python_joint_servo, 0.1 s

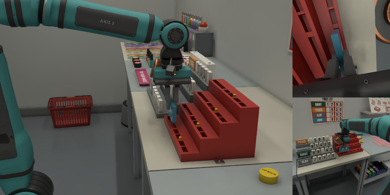R joints -20 -12 114 0 77 -88, 502 160 81, 0 0 -100, -95 -30 0, 11. Camera 624 -823 432, -19 93 -31, 98 20 -1
arm.servo_j([-0.347, -0.208, 1.998, 0.002, 1.347, -1.530])
arm.gripper.move(0.011)

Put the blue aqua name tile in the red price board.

arm.servo_j([-0.347, -0.209, 2.006, 0.000, 1.339, -1.530])
arm.gripper.move(0.000)
